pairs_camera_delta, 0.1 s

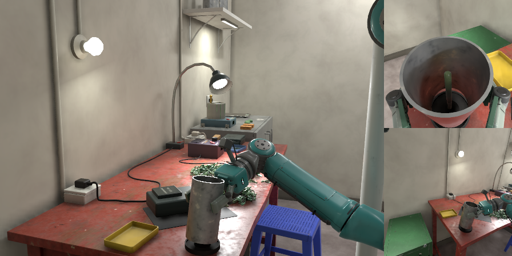R 22 170 806, -70 41 -59, -68 -12 72, 74. Camera 413, 0 -99 -16

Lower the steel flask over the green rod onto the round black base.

position x=+2 y=+7 z=+3 rotation rx=-0.4 ry=+0.0 rz=+0.0 grip=-14
